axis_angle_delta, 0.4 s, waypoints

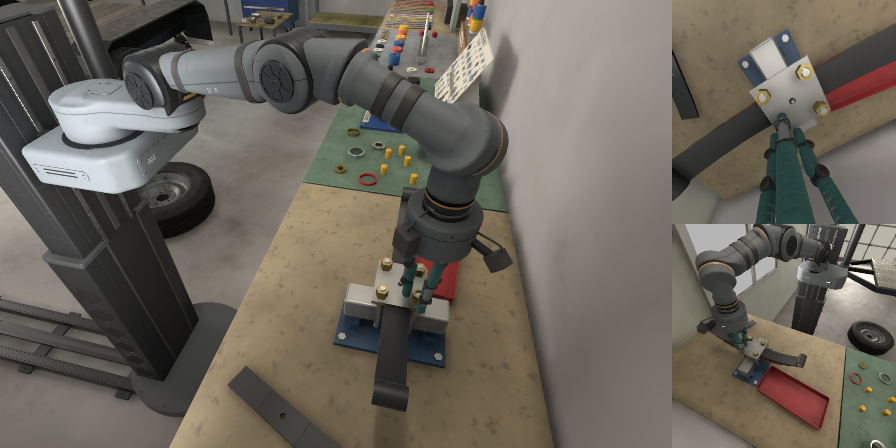R 703 -145 164, -1 0 -100, -21 98 0, 28. Base. Camera 633 -539 669, -14 72 -68, 98 21 2

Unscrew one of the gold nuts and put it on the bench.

position: 0.0 0.0 -0.1; rotation: -0.02 0.00 -1.00 17.7; gripper: 1.4
base: 0.0 0.0 0.0
